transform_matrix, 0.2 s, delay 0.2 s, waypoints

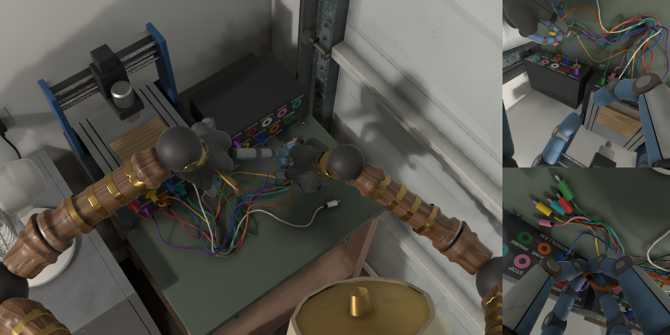R 792 -11 927, 47 37 -80, -44 89 14, 8, tips 0 -11 179, 13 0 178, 0 16 179, -14 0 179. L 701 167 1146, 43 -18 -88, -90 2 -44, 32, tips 0 26 163, 146 0 158, 0 -26 163, -146 0 157. Base. Camera 4 114 2301, 50 -2 -87, -9 -100 -3
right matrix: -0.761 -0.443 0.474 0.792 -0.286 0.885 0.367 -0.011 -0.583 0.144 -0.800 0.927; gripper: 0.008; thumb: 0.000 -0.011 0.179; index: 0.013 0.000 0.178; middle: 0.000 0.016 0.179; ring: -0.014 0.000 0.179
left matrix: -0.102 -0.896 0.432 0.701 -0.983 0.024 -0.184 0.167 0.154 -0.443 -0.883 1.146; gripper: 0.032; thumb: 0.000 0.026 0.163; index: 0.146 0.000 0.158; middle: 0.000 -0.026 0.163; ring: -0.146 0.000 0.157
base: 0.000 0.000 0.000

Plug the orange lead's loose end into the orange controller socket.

right matrix: -0.429 -0.575 0.696 0.831 -0.500 0.793 0.348 -0.014 -0.752 -0.199 -0.628 0.905; gripper: 0.000; thumb: 0.000 0.011 0.165; index: -0.016 0.002 0.157; middle: 0.000 -0.017 0.157; ring: 0.016 0.000 0.156
left matrix: -0.102 -0.896 0.431 0.701 -0.983 0.024 -0.184 0.167 0.154 -0.443 -0.883 1.147; gripper: 0.033; thumb: 0.000 0.026 0.162; index: 0.146 0.000 0.157
base: 0.000 0.000 0.001
